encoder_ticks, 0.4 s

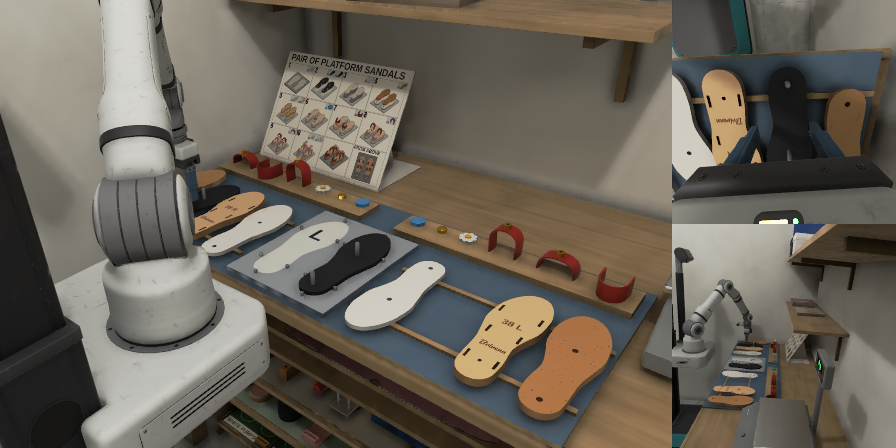R joints -50 38 105 0 37 49, 402 404 830, 0 0 -100, -1 100 0, 71. Torso joints 465. Base. Camera -320 -633 1390, 68 56 -48, 62 -78 -3
1482,2481,3243,2047,2466,2610,71,465,0,0,2048

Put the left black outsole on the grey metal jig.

1476,2489,3227,2050,2472,2614,71,465,0,0,2048
